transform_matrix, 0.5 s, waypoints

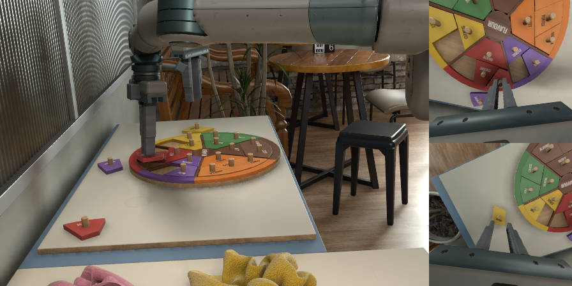R 709 -327 884, 0 0 -100, 22 98 0, 36. L 712 12 827, 3 12 -99, -71 70 7, 12. Base. Camera 192 1116 1198, 29 -91 -29, -96 -29 -6
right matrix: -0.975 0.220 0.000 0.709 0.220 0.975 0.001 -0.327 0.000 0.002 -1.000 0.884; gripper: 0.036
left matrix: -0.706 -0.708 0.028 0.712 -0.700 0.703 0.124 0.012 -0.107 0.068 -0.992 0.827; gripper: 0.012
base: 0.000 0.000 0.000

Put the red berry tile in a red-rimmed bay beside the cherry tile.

right matrix: -0.975 0.220 0.000 0.709 0.220 0.975 0.001 -0.326 0.000 0.001 -1.000 0.884
left matrix: -0.707 -0.707 0.012 0.712 -0.705 0.706 0.066 0.012 -0.055 0.038 -0.998 0.814; gripper: 0.000
